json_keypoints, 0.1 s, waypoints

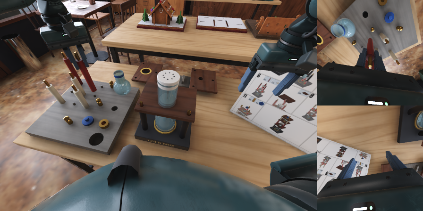R 327 -358 921, -1 1 -100, 34 94 1, 88. L 561 178 924, 1 1 -100, -34 94 1, 21. Base. Head -11 49. Camera 106 -15 1174, 64 -12 -76, -19 -98 0
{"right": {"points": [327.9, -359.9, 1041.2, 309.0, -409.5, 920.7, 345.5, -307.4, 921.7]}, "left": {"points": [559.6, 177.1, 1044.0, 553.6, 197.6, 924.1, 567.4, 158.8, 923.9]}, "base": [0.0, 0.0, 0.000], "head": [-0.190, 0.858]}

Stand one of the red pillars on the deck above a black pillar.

{"right": {"points": [327.5, -359.7, 1040.9, 308.6, -409.5, 920.5, 345.7, -307.7, 921.3]}, "left": {"points": [502.4, 114.5, 1068.1, 497.1, 132.2, 948.1, 509.4, 97.7, 948.1]}, "base": [0.4, -0.1, 0.001], "head": [-0.187, 0.855]}
